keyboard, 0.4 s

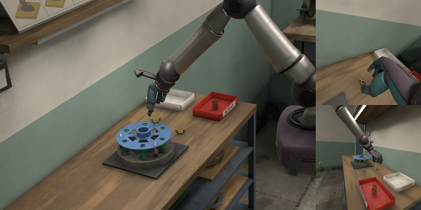R -106 895 1772, -32 95 -4, -9 1 100, 29, tips 15 16 124, 15 77 125, 7 44 74, -10 40 66, -22 40 59. Camera 1815, -4 44 89, 100 8 0

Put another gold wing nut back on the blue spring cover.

> f15
